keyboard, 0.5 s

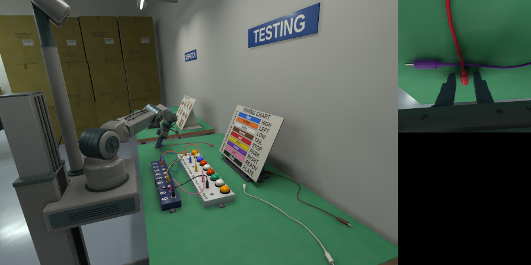R -323 499 1433, -47 87 -16, 32 0 -95, 27. Base. Camera 514, -2 28 96, 100 6 0

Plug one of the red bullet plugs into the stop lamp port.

> f1 x27
